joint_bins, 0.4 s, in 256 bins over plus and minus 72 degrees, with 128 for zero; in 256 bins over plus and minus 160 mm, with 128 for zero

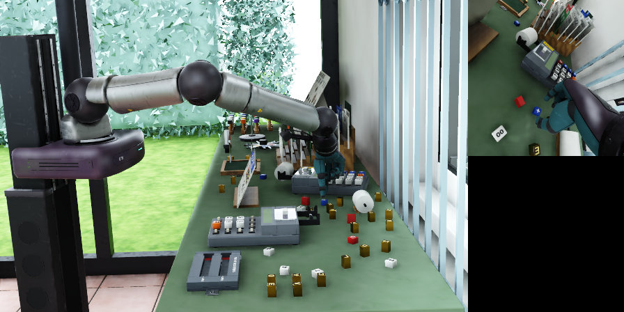R joints 15 83 61 62 -32 49 -68, 633 233 44, 0 0 -100, 2 100 0, 24, tips 15 19 125, 15 75 126, 6 43 74, -10 40 66, -22 39 59. Torso joints 720. Base. Camera 829 -1436 501, -25 95 -21, 97 25 -5

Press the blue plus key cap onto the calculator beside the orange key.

128 128 128 128 128 128 128 65 128 128 128 128 128 128 128 128 128 128 128 128 128 128 128 128 128 128 128
